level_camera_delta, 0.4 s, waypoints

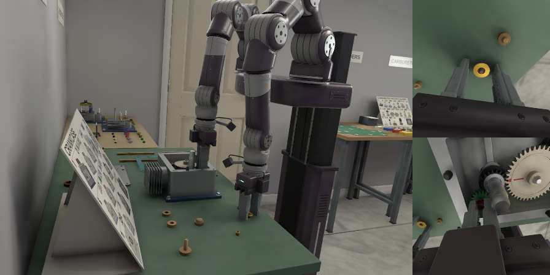R 13 326 1006, 1 100 1, -35 0 94, 11. L 158 412 852, 0 100 0, 74 0 67, 40. Base. Camera 426, 2 23 97, 100 -8 0

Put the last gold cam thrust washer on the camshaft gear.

R500504500500500500489 L500503501500500500500 B500500500
